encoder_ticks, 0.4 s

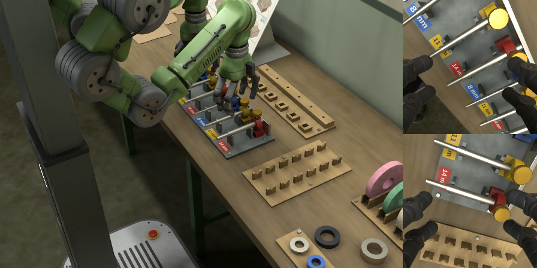R joints -10 -48 75 90 108 161 97, 347 -152 142, 0 0 -100, 94 35 0, 75, tips 18 -46 147, 18 45 146, -18 45 146, -18 -45 147. L joints -28 -46 81 80 115 153 -70, 344 60 141, 0 0 -100, 84 -54 0, 75, tips 19 46 147, 18 -46 146, -18 -46 147, -18 45 146. Torso joints 794. Base. Camera -245 -1126 1001, 34 68 -65, 88 -48 -4
1935,1497,2907,3075,3276,3883,3157,75,18,-46,147,18,45,146,-18,45,146,-18,-45,147,1734,1521,2975,2954,3362,3791,1255,75,19,46,147,18,-46,146,-18,-46,147,-18,45,146,794,0,0,2048

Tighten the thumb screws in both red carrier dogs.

1866,1389,2943,3125,3339,3814,2944,76,18,-45,147,18,46,146,-18,45,147,-18,-45,147,1732,1457,2931,3080,3312,3851,1815,76,19,46,147,18,-46,146,-18,-46,147,-18,45,147,793,0,0,2048
